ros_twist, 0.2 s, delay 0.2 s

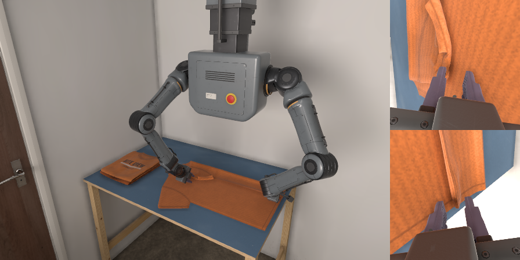R 191 -220 35, 72 0 -69, 69 1 72, 31. L 88 278 37, 72 0 -69, -69 0 -72, 28. Base. Camera -1041 -501 892, 78 51 -37, 54 -84 -1

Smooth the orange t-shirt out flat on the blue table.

right_twist: {linear: {x: -0.088, y: -0.001, z: 0.022}, angular: {x: -0.02, y: 0.47, z: -0.04}}
right_gripper: {position: 0.031}
left_twist: {linear: {x: -0.089, y: 0.000, z: 0.019}, angular: {x: -0.01, y: 0.46, z: 0.00}}
left_gripper: {position: 0.031}
cmd_vel: {linear: {x: 0.000, y: 0.000}, angular: {z: 0.00}}
